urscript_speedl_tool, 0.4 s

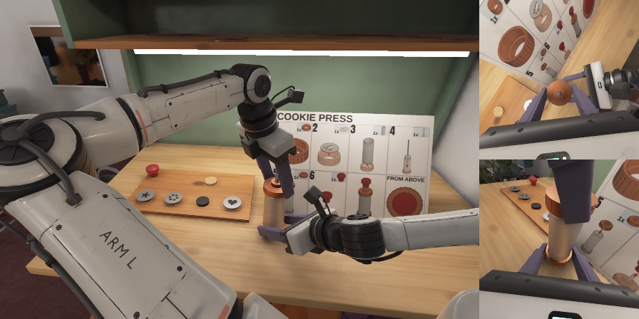R 85 471 452, -46 58 67, 83 0 56, 63. L 88 340 455, 29 94 18, 53 0 -85, 61. Base. Camera 492, 0 51 86, 100 1 0

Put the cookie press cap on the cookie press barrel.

speedl(in_tool([0.000, 0.000, 0.000, 0.00, 0.00, 0.00]), a=5) # right
rq_move(149) # right
speedl(in_tool([-0.003, -0.001, 0.004, 0.00, 0.00, 0.00]), a=5) # left
rq_move(101) # left
set_base([0.000, 0.000, 0.000])
